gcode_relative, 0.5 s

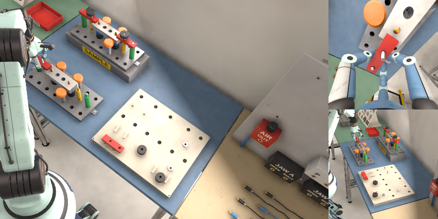R 362 403 94, 6 -5 -100, -100 -3 -6, 24, tips 0 -29 147, 11 9 145, -14 9 144. Base. Camera -61 -377 1149, 48 18 -86, 57 -81 16

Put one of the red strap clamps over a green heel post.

G91 G1 X0.2 Y0.2 Z-2.1 A0.0 B0.0 C0.0 S46.6
M100 (thumb) 0.0 -31.9 8.0
M100 (index) 16.7 22.5 4.9
M100 (middle) -11.8 18.3 3.2
